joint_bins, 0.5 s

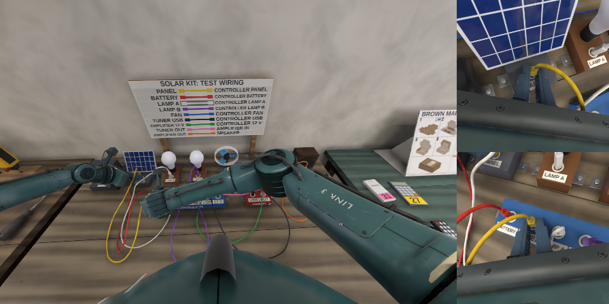R joints 73 -17 -111 72 36 -57 83, 441 232 50, 55 34 -76, 51 -86 -1, 10. L joints 66 67 -94 85 97 -24 -20, 552 366 53, 56 -32 -76, -49 -87 0, 10. Torso joints 433. Base. Camera 113 -4 568, 75 -3 -67, -5 -100 0

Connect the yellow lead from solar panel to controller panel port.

130 129 130 130 131 126 126 59 128 129 128 130 128 128 128 58 128 128 128 128
